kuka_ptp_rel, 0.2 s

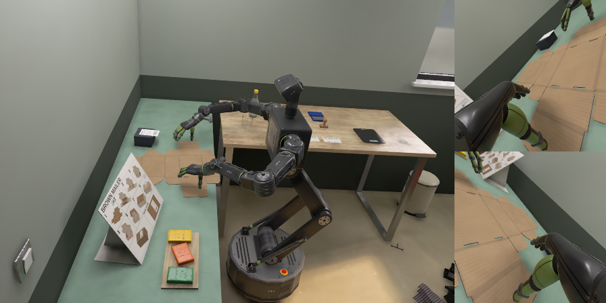R joints 59 63 -62 89 93 -37 -21, 578 -297 58, 23 16 -96, 78 56 28, 96, tips 15 -12 123, 21 106 124, 4 106 125, -13 107 122, -28 104 102. L joints 83 57 -98 110 51 -31 39, 535 153 58, 23 -16 -96, -79 55 -28, 96, tips 15 12 123, 21 -106 124, 4 -106 125, -13 -107 122, -28 -104 102. Torso joints 402. Base. Camera 570 1674 1130, -12 -86 -50, -99 8 9

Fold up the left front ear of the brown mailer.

R: PTP_REL {A1 -0.75, A2 -0.17, A3 -2.07, A4 -1.36, A5 1.53, A6 2.71, A7 -2.21}
L: PTP_REL {A1 -2.91, A2 -1.04, A3 0.38, A4 -1.38, A5 -3.53, A6 1.18, A7 1.71}
SET_torso({t1 0.8})
